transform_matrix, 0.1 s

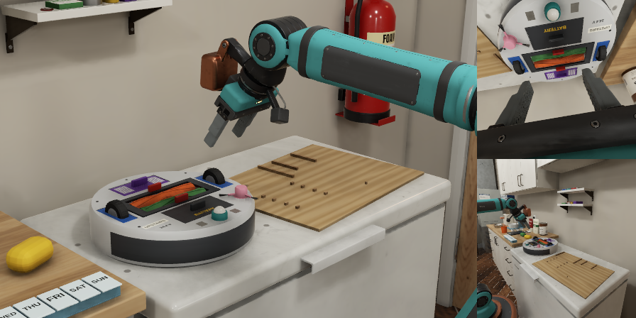R 473 21 242, 55 3 -84, -6 100 0, 69. Camera -509 1039 684, 64 -69 -33, -73 -68 1
matrix: -0.835 -0.055 0.547 0.473 -0.047 0.998 0.029 0.021 -0.548 -0.002 -0.836 0.242; gripper: 0.069

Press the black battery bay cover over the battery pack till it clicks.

done
